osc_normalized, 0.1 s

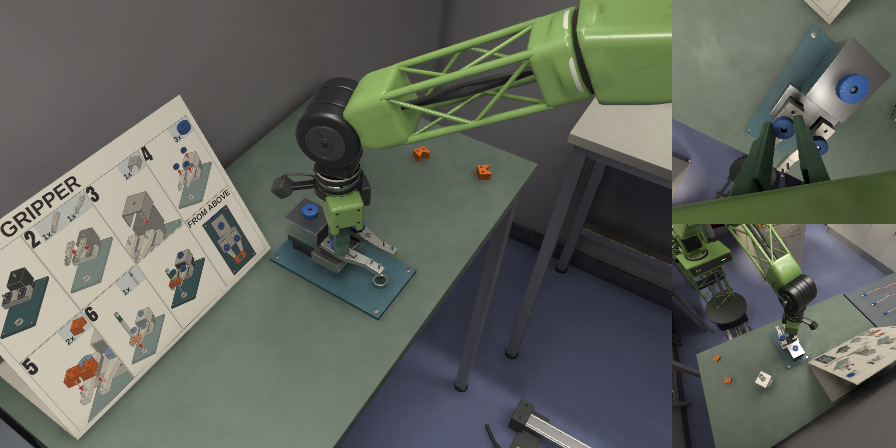R 1066 53 85, 0 0 -100, 58 -82 0, 25. Base. Camera 821 670 844, 26 -63 -73, -93 -36 -1

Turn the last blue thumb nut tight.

[0.000, 0.000, 0.000, 0.000, 0.000, -0.206, 0.33, 0.000, 0.000, 0.000]
